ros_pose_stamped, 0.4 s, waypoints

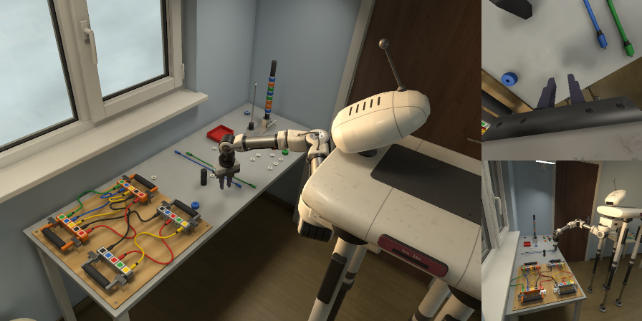R 736 -199 80, 1 -1 -100, -41 -91 0, 24. Base. Camera 6 824 1155, 44 -67 -60, -81 -59 7
pose: {position: {x: 0.7364, y: -0.1993, z: 0.0800}, orientation: {x: 0.978, y: -0.211, z: 0.004, w: 0.003}}
gripper: {position: 0.0243}
base: {forward: 0.0000, left: 0.0000, turn_left: 0.000}

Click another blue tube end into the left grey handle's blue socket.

pose: {position: {x: 0.7379, y: -0.3099, z: 0.0618}, orientation: {x: 1.000, y: 0.008, z: -0.003, w: 0.004}}
base: {forward: 0.0000, left: 0.0001, turn_left: 0.000}
